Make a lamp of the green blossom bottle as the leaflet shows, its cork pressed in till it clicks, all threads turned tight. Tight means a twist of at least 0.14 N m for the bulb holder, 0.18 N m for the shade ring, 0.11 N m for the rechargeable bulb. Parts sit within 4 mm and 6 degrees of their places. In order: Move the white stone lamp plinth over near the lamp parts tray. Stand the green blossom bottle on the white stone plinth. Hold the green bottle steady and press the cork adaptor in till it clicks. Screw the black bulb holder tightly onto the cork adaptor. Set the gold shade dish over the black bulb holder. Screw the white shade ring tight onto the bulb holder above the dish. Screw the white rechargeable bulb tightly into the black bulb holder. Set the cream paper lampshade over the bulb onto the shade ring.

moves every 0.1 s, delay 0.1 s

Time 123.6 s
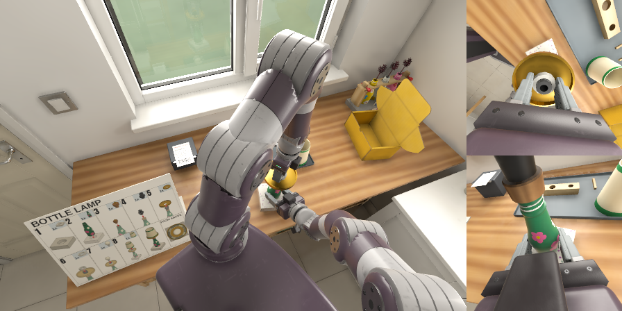C556 R539707351455546576586501551055e562617279 L540672348499600500554501584043e523551326 E550556

hold
L500499499500512500500
L500499499500525500500
L500499498500532500500
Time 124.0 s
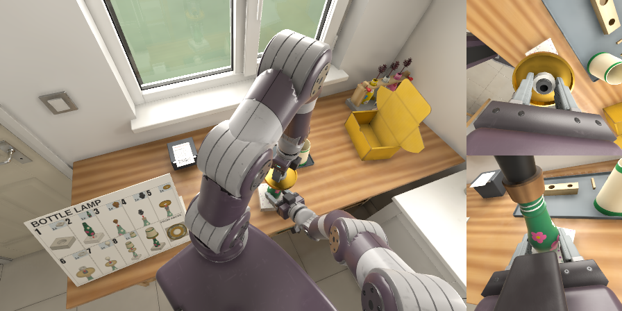C556 R539707351456547577587501550055e562617279 L540672348500600500568501574043e523551326 E550556

L500499498500535500500
L500499498500535500500
R499499499500499500500 L500499498499531500500
L499499497499520500500
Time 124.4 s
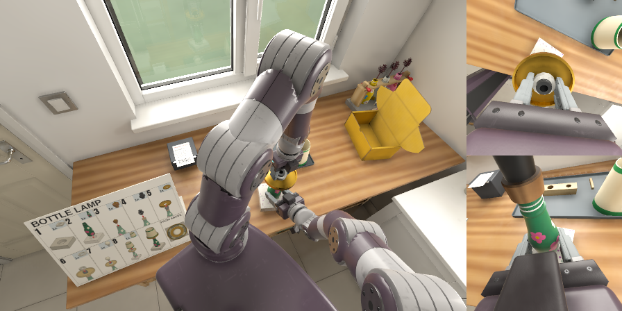C556 R539707351457547578588500548054e562617278 L540672348500600500595500531042e523551326 E550556

R499499498
hold
hold
L500499498499500500515
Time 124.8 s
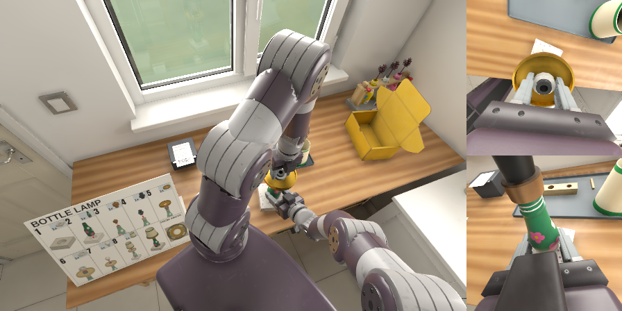C556 R539707351456546577587500550054e562617278 L540672348500600500596500527042e522551326 E550556

hold
hold
hold
L500492499
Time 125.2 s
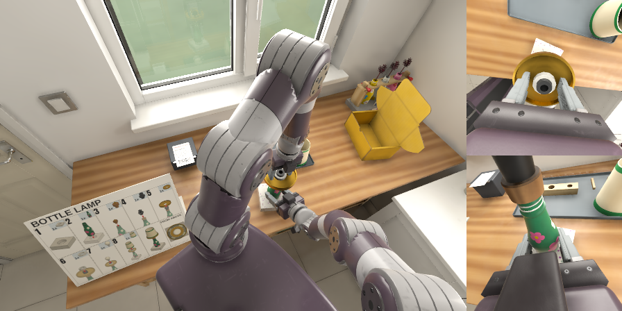C556 R539707351456547577587500550054e562617279 L540672348500600499596500528057e523551326 E550556

L500480499
L496476503501497502500
L489482511503491503500
L483492522506483505503
